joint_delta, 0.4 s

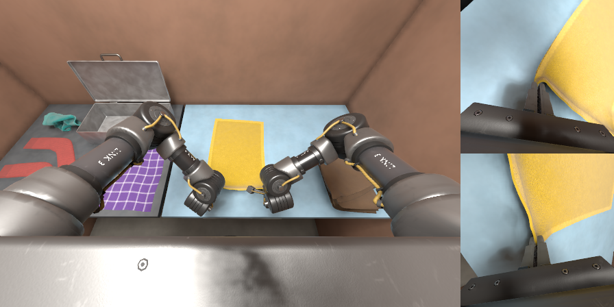R joints 67 13 -128 115 -69 -68 -73, 394 -157 895, 52 0 -86, 86 1 52, 3. L joints 72 -4 -138 110 -71 -59 -121, 387 101 892, 50 0 -86, 34 -92 20, 3. Torso joints 927. Base. Head 0 57. Camera 120 0 1610, 54 0 -84, 0 -100 0

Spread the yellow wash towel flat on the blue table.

R476495495496483479521497 L478486492498474496525503 B500500500
